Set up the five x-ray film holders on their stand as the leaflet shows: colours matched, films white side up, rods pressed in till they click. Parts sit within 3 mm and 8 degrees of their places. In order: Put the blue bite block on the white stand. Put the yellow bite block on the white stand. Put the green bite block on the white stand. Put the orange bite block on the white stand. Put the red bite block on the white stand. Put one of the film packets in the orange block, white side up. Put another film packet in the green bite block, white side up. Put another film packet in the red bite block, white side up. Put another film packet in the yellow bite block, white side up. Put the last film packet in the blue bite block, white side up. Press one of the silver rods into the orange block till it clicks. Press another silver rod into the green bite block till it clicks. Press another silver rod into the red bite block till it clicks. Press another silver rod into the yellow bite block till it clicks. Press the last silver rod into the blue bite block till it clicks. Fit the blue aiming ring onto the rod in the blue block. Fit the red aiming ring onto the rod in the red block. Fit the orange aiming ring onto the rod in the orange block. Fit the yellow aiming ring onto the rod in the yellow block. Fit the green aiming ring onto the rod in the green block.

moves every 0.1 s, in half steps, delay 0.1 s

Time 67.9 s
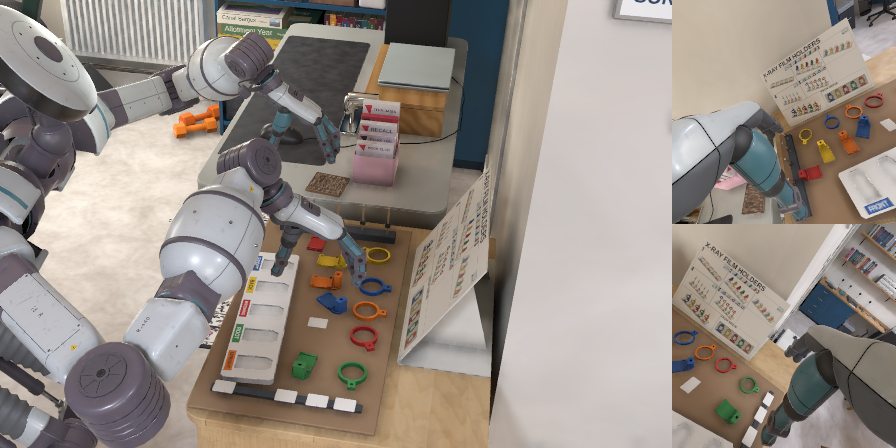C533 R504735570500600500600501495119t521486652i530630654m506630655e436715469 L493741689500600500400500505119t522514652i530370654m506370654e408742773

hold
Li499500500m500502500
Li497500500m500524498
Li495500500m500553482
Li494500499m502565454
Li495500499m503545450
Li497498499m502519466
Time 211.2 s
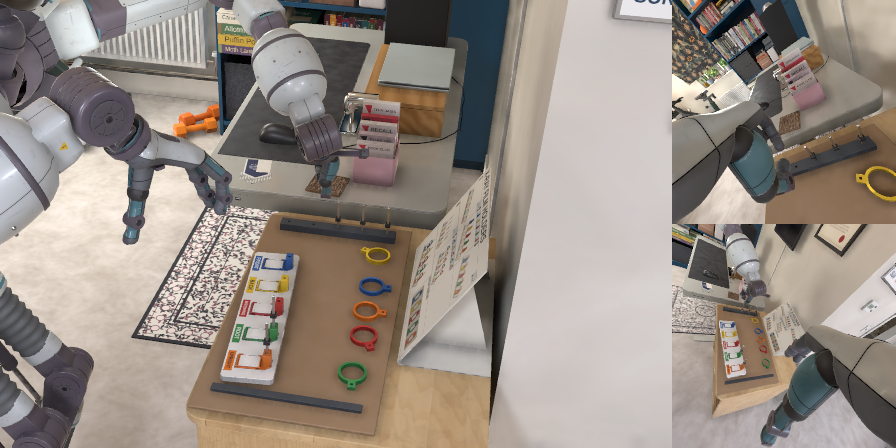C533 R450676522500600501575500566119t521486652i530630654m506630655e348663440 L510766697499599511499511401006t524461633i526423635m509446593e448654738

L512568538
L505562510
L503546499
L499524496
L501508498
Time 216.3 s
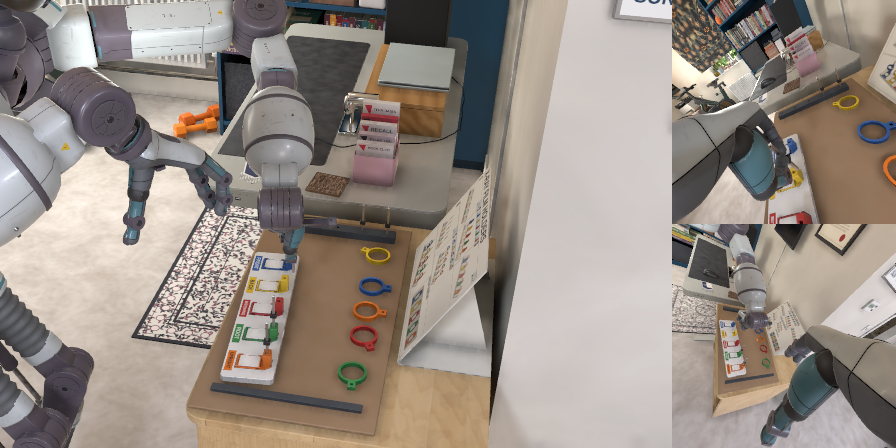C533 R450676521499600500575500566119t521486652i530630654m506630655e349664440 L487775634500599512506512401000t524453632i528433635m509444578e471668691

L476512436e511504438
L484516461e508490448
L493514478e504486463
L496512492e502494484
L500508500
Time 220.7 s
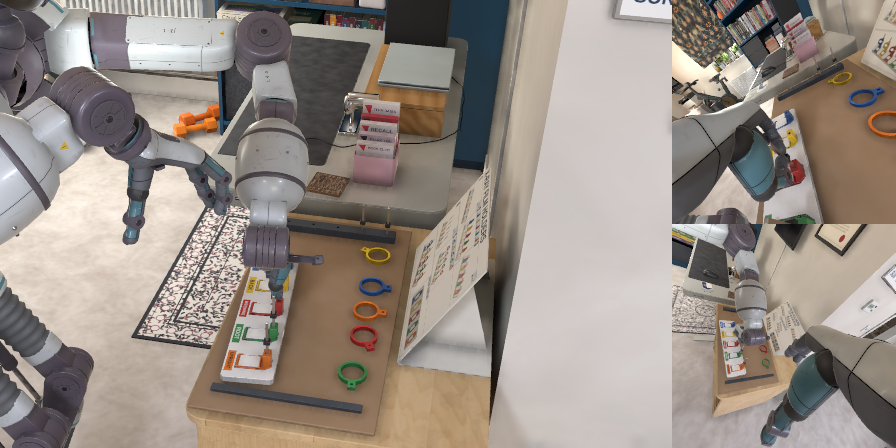C533 R450676522499600500575500566119t521486652i530630654m506630655e349663440 L482786622499599512506512401000t524455632i528431634m509444578e473672678

Lt500508501i498491500m500501504
Lt500509502i499493501m500502509
Lt500508502m500502509
L501498498t501507503m500500508
L501480498m500500506
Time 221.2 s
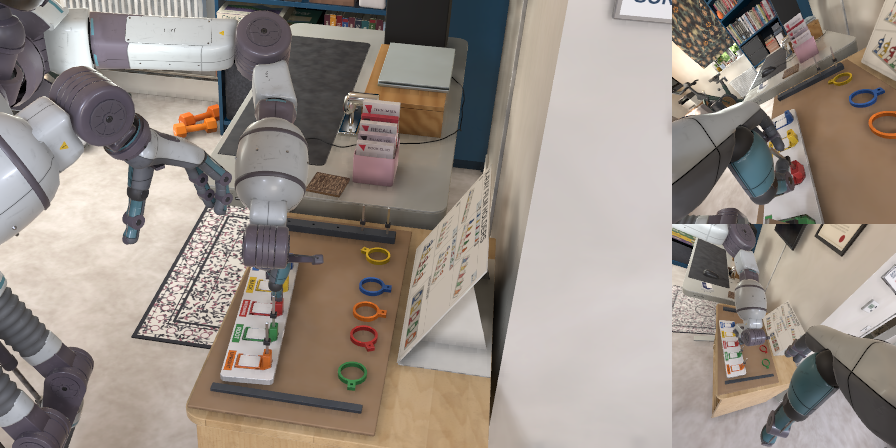C533 R450676522500600500575500566119t521486652i530630654m506630655e349663440 L482785622499599512506512401007t524462632i526423635m509446588e473672679

L500454500
L503420503t500499500
L506402513500502500500t500495499
L526416547m500500501
L544448581
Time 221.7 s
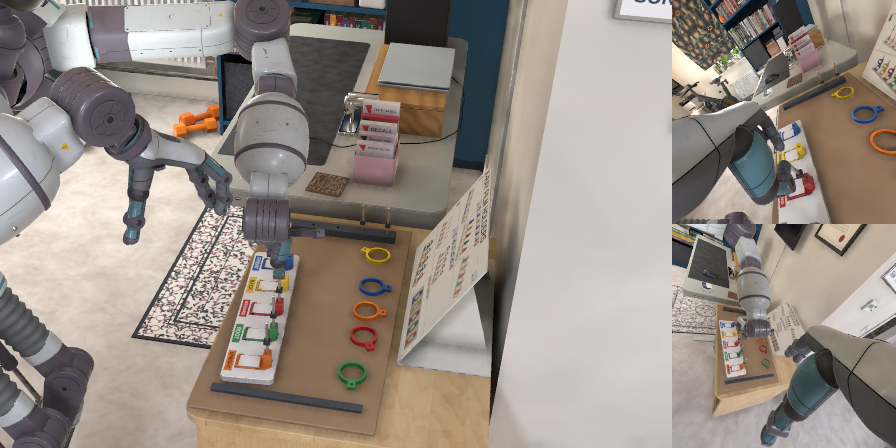C533 R450676521500600501575500566119t521486652i530630654m506630655e348663440 L484767626500599511505511401007t525462633i526423635m509446592e472660686

L558478605501502503500e478464579
L563494611502504501500t499499500
L565498612500504500500
L561502610
L563498611501504498500
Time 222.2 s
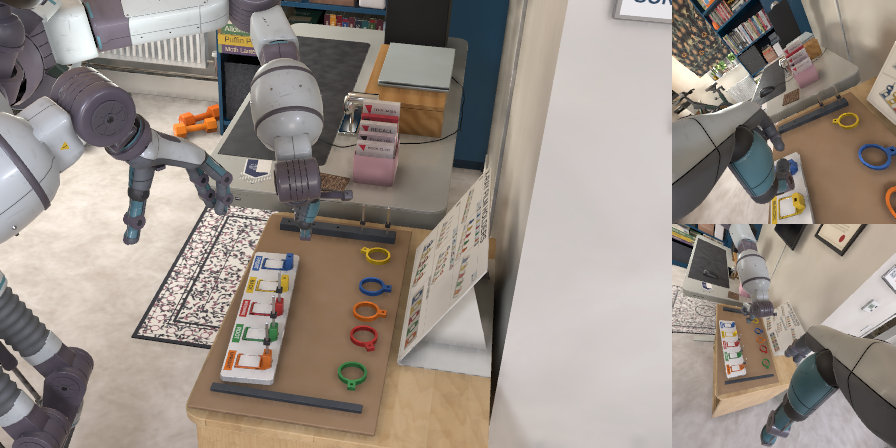C533 R450676522500600501575500566119t521486652i530630654m506630655e348662440 L500764653499599511503511401005t524460633i526423635m509446593e465654707

L562500613
L562502613e473490558
L565500612501502498500e473490554
L565500612501504498500e471492553
L563498611501504498500e472500550
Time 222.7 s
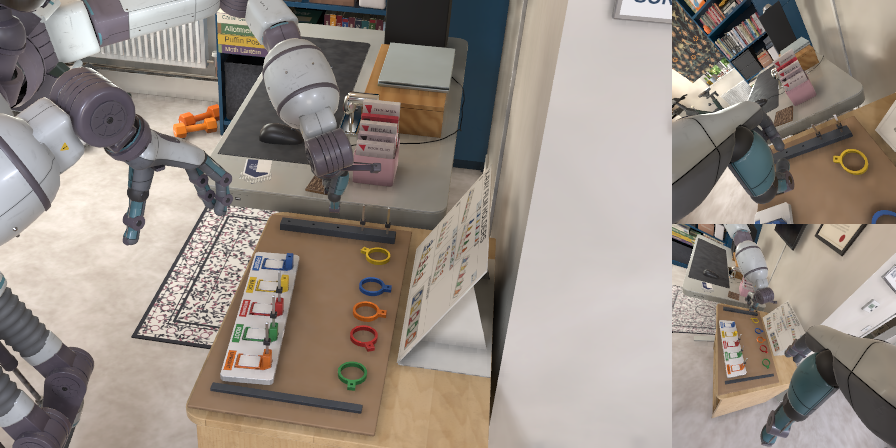C533 R450676522500600501575500566119t521486652i530630654m506630655e348663440 L516764682499599511500511401005t524460633i526423635m509446593e458651723

L558514607501504498500e473532554
L553526595e477546547
L536550566501502498500e487564531
L518566532e498566512
L506566508
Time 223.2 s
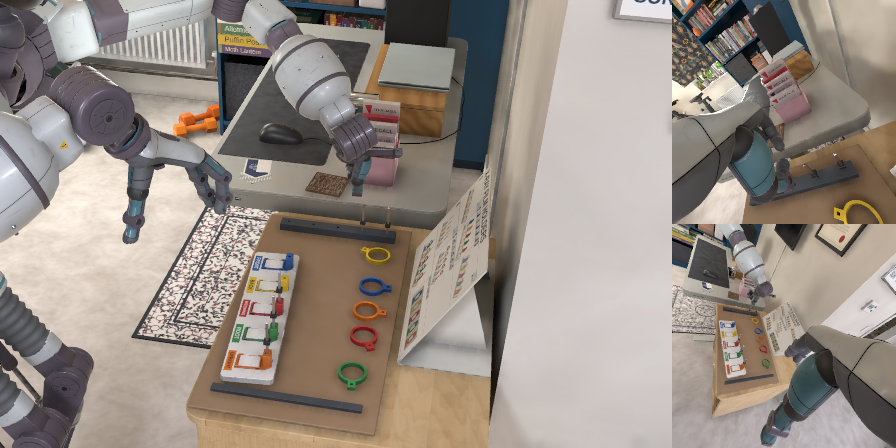C533 R450676522500600500575500566119t521486652i530630654m506630655e348663440 L527773702499599511498511401005t524460633i526423635m509446593e453663732

L502546501
L499522497
L498510499
hold
hold
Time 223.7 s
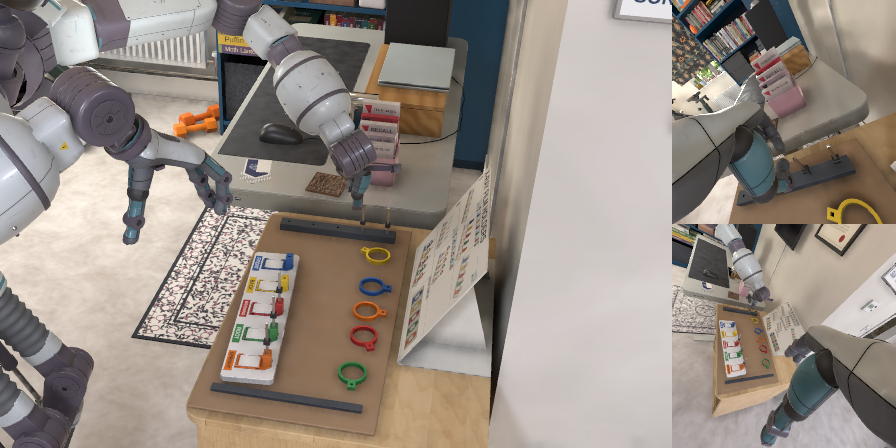C533 R450676522500600500575500566119t521486652i530630654m506630655e349663440 L527779702500599512498512401005t524460633i526423635m509446593e454667731

L508516496
L515532493
L517548493
L514550496
L507544498501502498500
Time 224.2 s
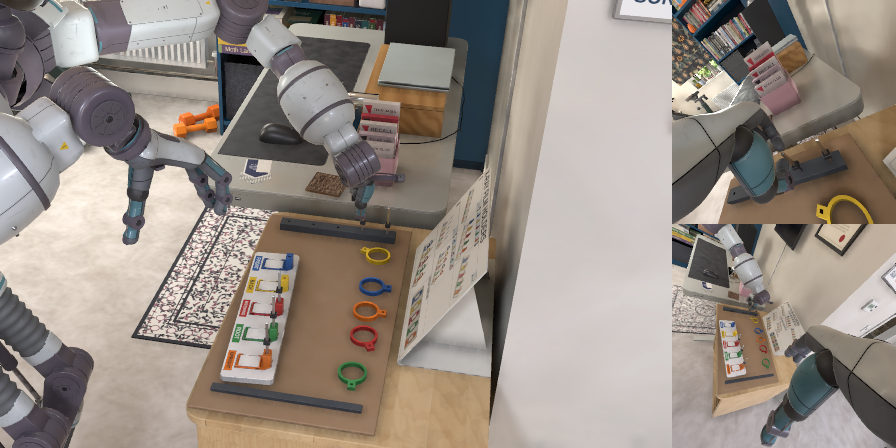C533 R450676521499600500575500566119t521486652i530630654m506630655e349663440 L530788701500599512498512401005t524460633i526423635m509446593e457673727

L503530499
L500514500
L498504499500500500500
L500500500
Lt500499500i500501500
Lt500496500i500505500
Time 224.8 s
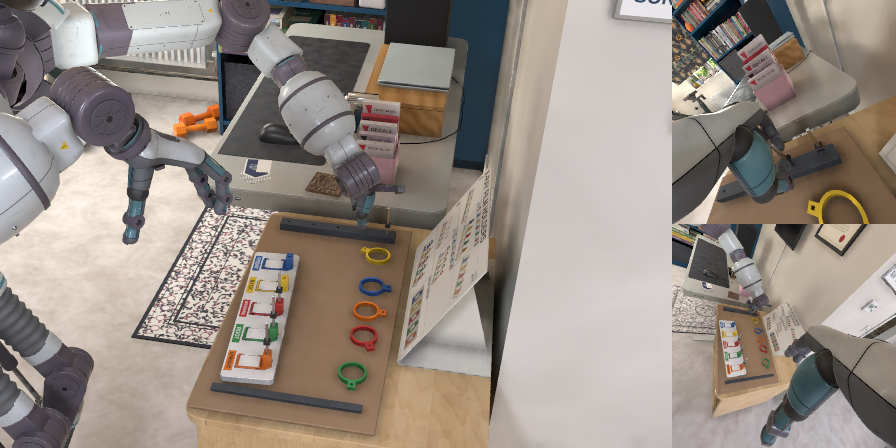C533 R450676522500600500575500566119t521486652i530630654m506630655e349663440 L531792701500599512498512401005t524460633i526423635m509446593e457675726

hold
Lt500496500i500505500
Lt500497500i500505500
Lt500497500i501505500
Lt500497500i501505500
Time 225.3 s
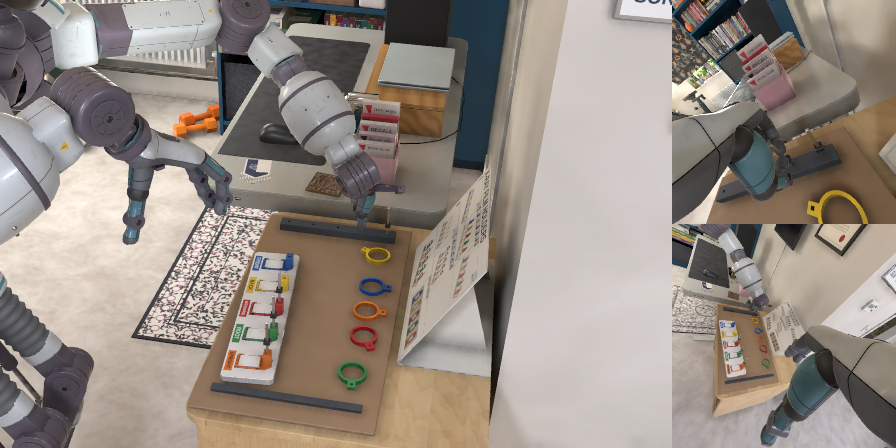C533 R450676522499600500575500566119t521486652i530630654m506630655e349663440 L531792701500599512498512401000t524455633i527431636m509446593e457675726

Lt500501500i500501500
Lt500499499i500501499m500500499
Lt501496497i501503497m500500496
Lt501495497i501504497
Lm500500496
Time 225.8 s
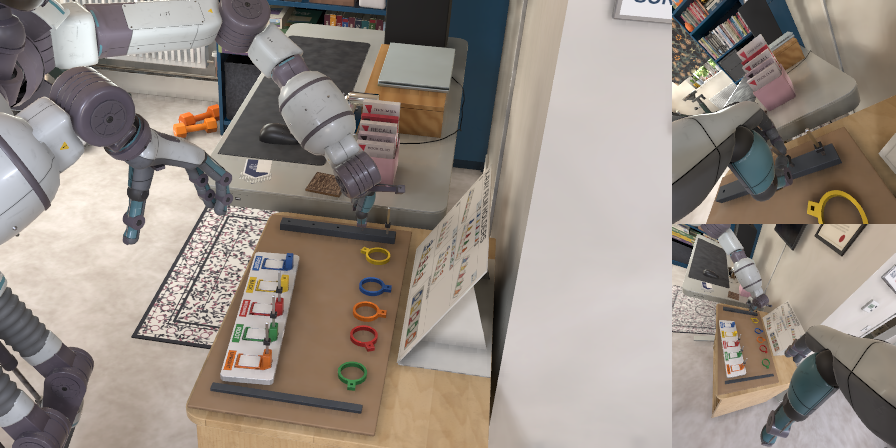C533 R450676522499600500575500566119t521486652i530630654m506630655e349663440 L531792701500599512498512401000t524454632i528433634m509446590e457675726

Lt501495499i501504499m500500496
Lm500500496
Li500504498m500500496
L500496500i500505497m500500496
L500476500
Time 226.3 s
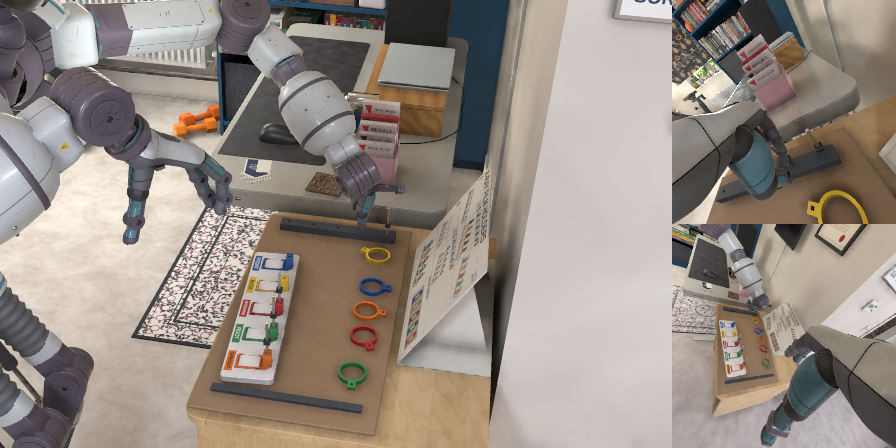C533 R450676522499600500575500566119t521486652i530630654m506630655e349663440 L531792701500599512498512401000t524453633i528433635m509446583e457675726

L497452497i501505498m500500496
L488424485500498500500
L473412467
L454426439500496500500m500498499e500456500
L434458415e507470487
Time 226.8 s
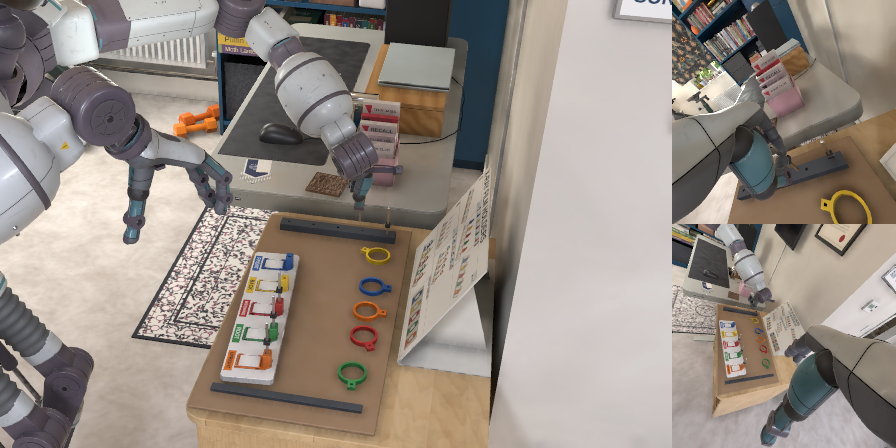C533 R450676522499600500575500566119t521486652i530630654m506630655e349663440 L526774695501599512499512401000t524453633i528433635m509445579e455665729

L424486401501496503500
L421500398501494503500
L421508398
L421510398499496502500
L419508397499494504500
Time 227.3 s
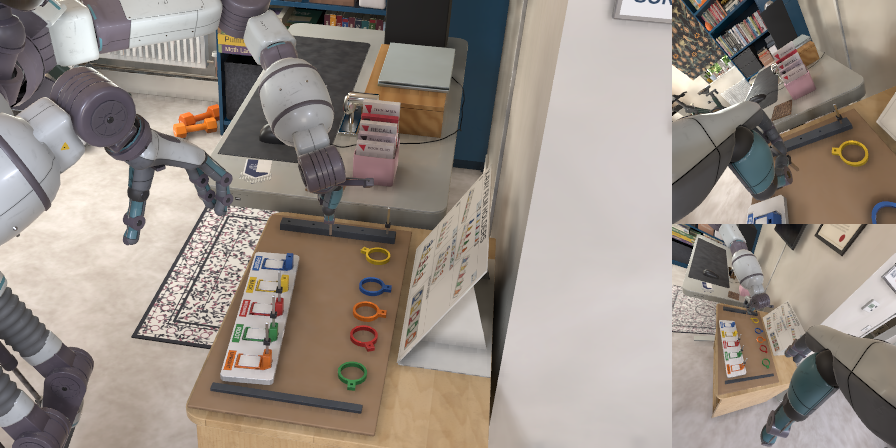C533 R450676522499600500575500566119t521486652i530630654m506630655e349663440 L506773669501599512503512401000t524453633i528433635m509444579e460666721

L421508398e529518442
L427510406499496502500e528510438
L436510416499496502500e530490428
L448510431499496502500e524488437
L458512445e518502449
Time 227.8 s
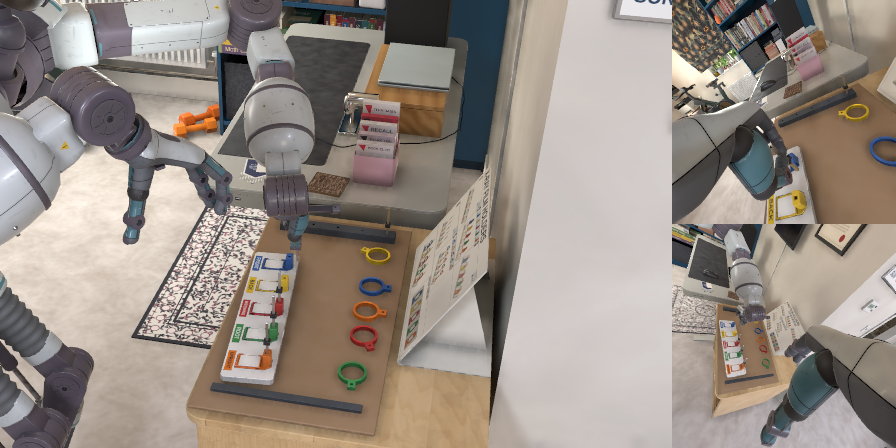C533 R450676522499600500575500566119t521486652i530630654m506630655e349663440 L489775647501599512506512401000t524453633i528433635m509444579e467667705

L470518466
L485516482499498502500
L494514494
L499508497
hold
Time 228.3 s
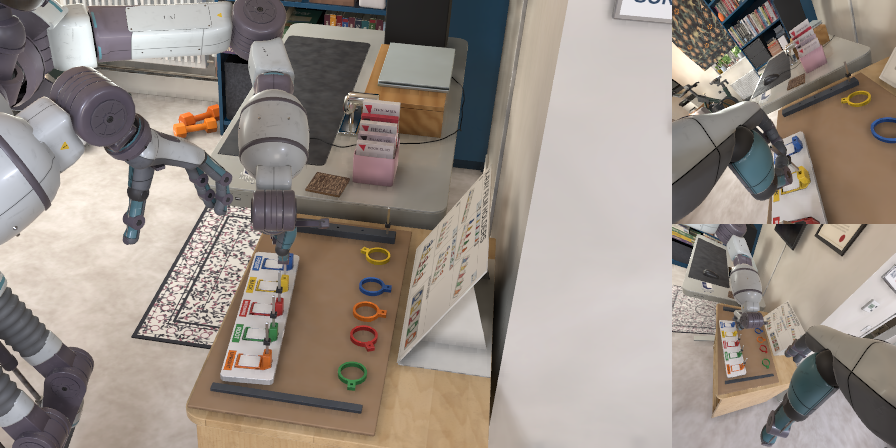C533 R450676522499600500575500566119t521486652i530630654m506630655e349663440 L485778642499599512507512401000t524453633i528433635m509444579e469670701

hold
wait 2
L500502500
L499506502499500502500
L499510502
L499512502
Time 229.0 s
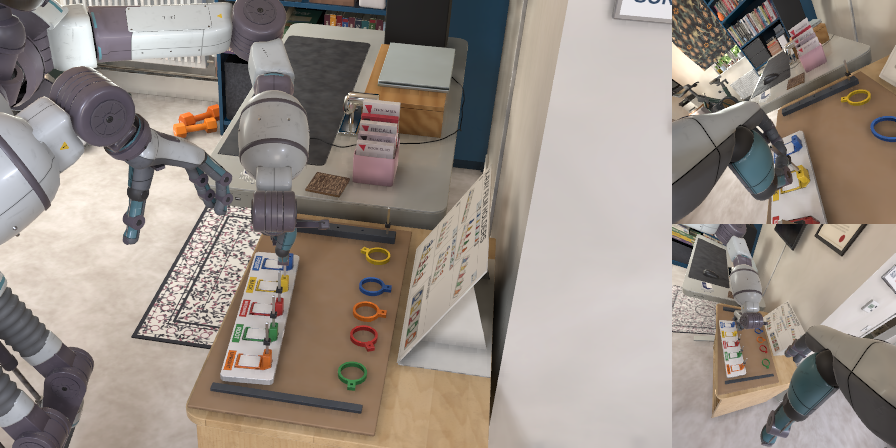C533 R450676522499600500575500566119t521486652i530630654m506630655e349663440 L485779643499599512507512401000t524453633i528433635m509444579e469670701

L500512500
L500512500
L500512500
L500512500
L502512501
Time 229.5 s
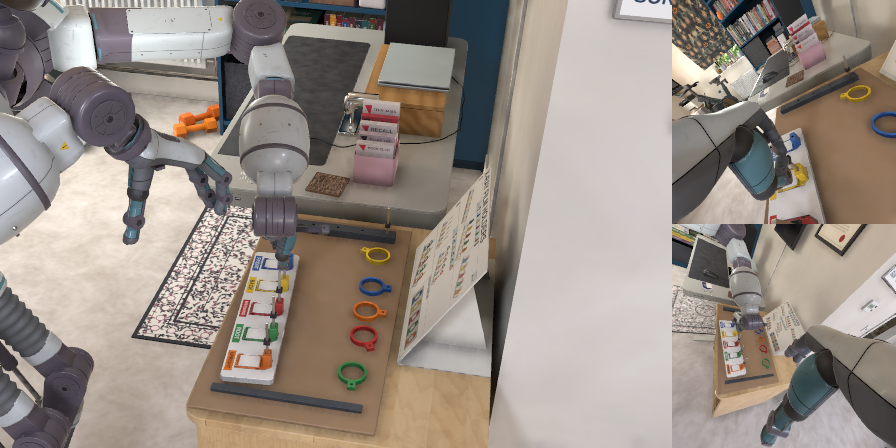C533 R450676522499600500575500566119t521486652i530630654m506630655e349663440 L484783643498599512507512401000t524453633i528433635m509444579e469673700

L500512500
L500512500
L500512500
L500514500
L499518502
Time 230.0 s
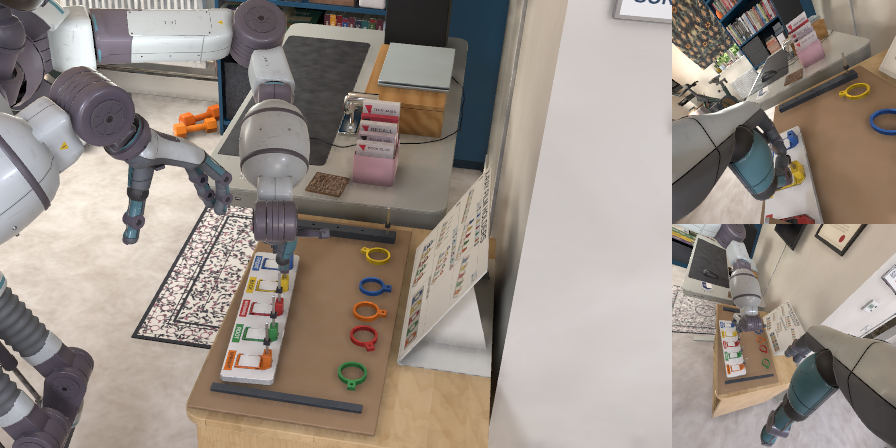C533 R450676522500600500575500566119t521486652i530630654m506630655e349663440 L485785643499599512507512401000t524453632i528433635m509444579e469674700

L499520502
L500518500
hold
hold
L499502502
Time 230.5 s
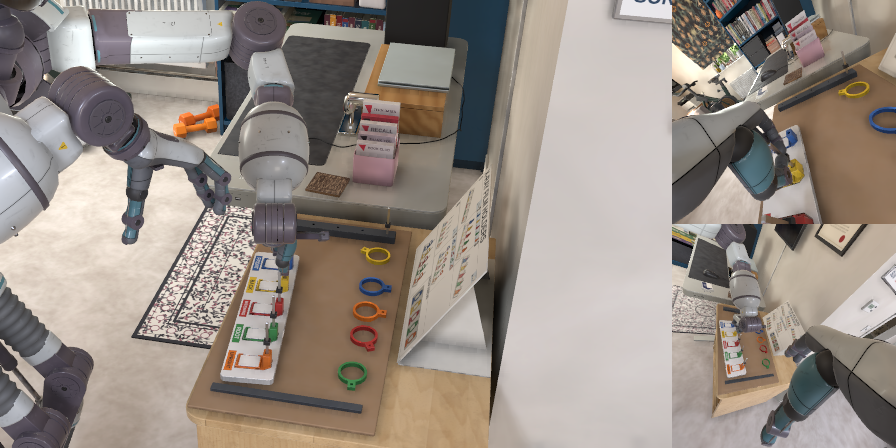C533 R450676522500600500575500566119t521486652i530630654m506630655e349663440 L485786642499599512507512401000t524453632i528433634m509444579e469675699

hold
L502502501500500500500
hold
hold
hold
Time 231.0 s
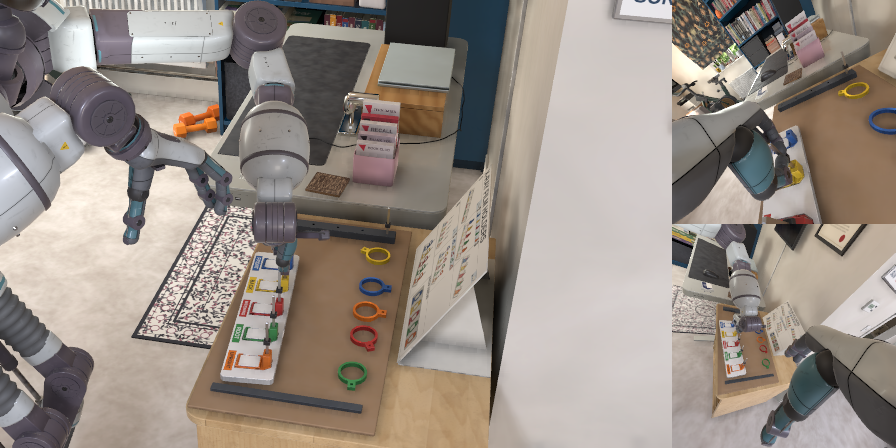C533 R450676522500600500575500566119t521486652i530630654m506630655e349663440 L485785643499599512507512401000t524453633i528433635m509444579e469674700

L497504501
Li501504498
Lt500499499i500501499
Lt500501500i500499500
hold
L500502500t500501500i500499500
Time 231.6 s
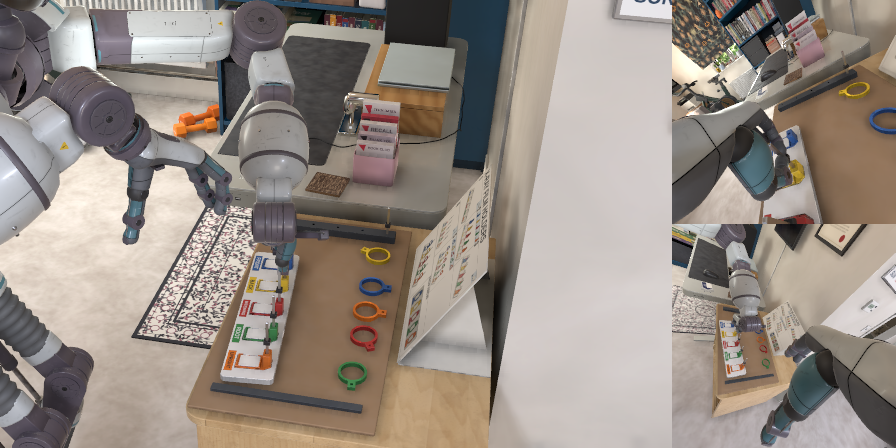C533 R450676522499600500575500566119t521486652i530630654m506630655e349663440 L485786643499599512507512401000t524455632i528431635m509444579e469674700

Lt500501500i500499500
Lt500504500i499497500
Lt501508501i499491500m500501504
Lt501510502m500502508
Lt500509502m500502509
L500498500t500507502m500500507
L500480500m500500506
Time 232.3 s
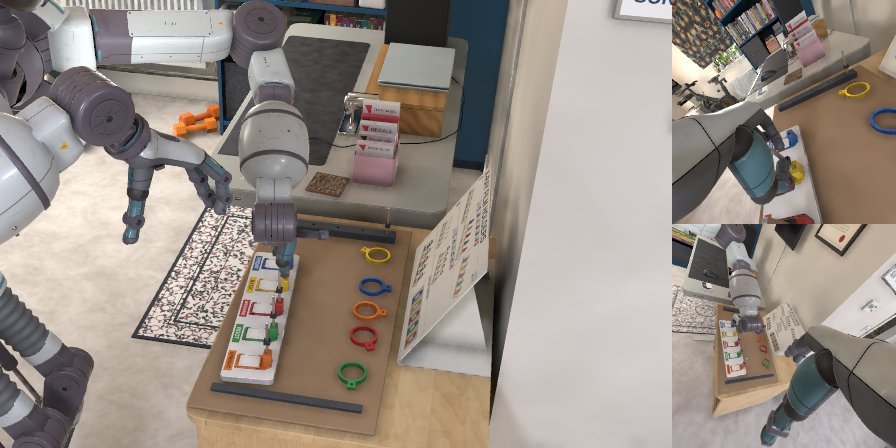C533 R450676522500600500575500566119t521486652i530630654m506630655e349663440 L485785643499599512507512401008t524463632i527422635m509446588e469674700

L500454500
L503418503t500498500
L513400511t500495499e493414514
L539418539499502502500t500495499e488406523
L570450567499504502500e482430534
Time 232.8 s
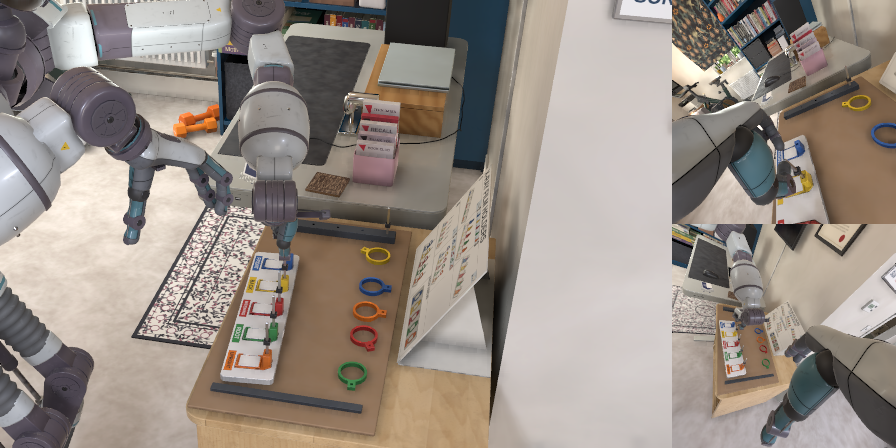C533 R450676522500600500575500566119t521486652i530630654m506630655e348663440 L487768644500599512507512401008t524463633i527422635m509446592e467658704

L586484587501504503500t500498500
L595492593500504500500
L593502592500504500500e481506548
L593498590501504498500e482512545
L593500590e482508540
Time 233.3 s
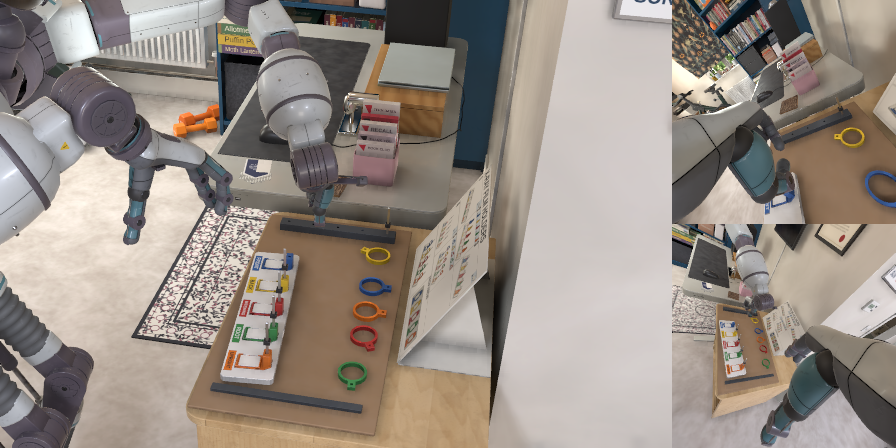C533 R450676522499600500575500566119t521486652i530630654m506630655e349663440 L509765666498599511503511401006t524461633i527422635m509446592e462656717

L595498591501504496500e486502529
L593500592e488502521
L591504591501504498500e492508516
L590510589501506498500e497514509
L580526579
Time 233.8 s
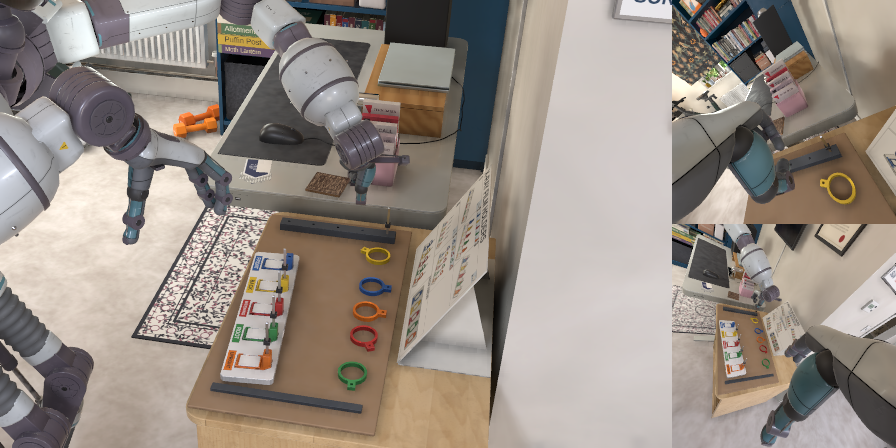C533 R450676522500600500575500566119t521486652i530630654m506630655e348663440 L533765690498599511500511401006t524461633i527422635m509446592e460658721

L555548553501504496500e505544498
L529566525e507552492
L508566507
L503546499
L501524498
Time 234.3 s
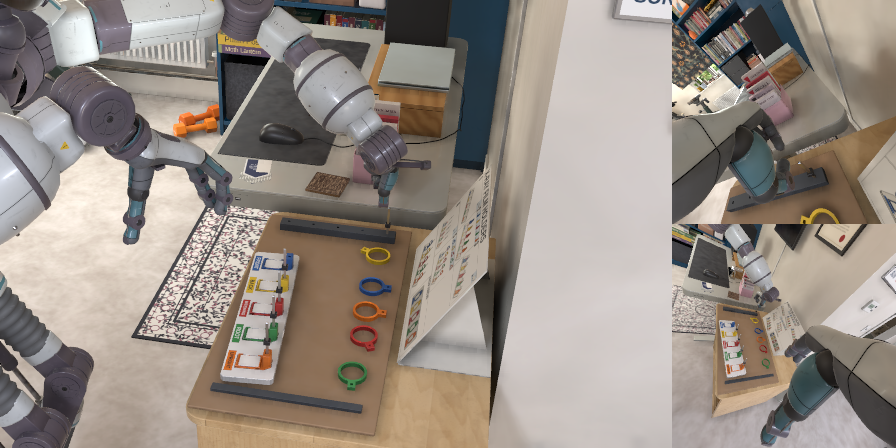C533 R450676522499600500575500566119t521486652i530630654m506630655e349663440 L542777699499599512498512401006t524461633i527422635m509446592e461668719

L499510497
hold
hold
L509516499
L516534497e504536489
